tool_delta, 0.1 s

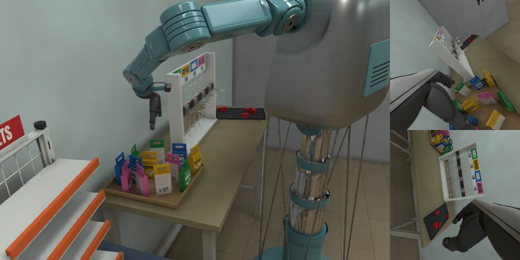R 509 417 1625, -8 85 52, -100 -4 -8, 24, tips 15 20 124, 15 74 126, 6 43 74. L -151 418 1045, 0 100 0, -6 0 -100, 96, tips 15 12 123, 21 -106 124, 4 -106 125. Base. Camera 703, -1 40 91, 100 4 0

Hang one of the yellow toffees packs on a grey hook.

R500499500t501500500i500500500m500500500 L501500499500500500500 B500510484
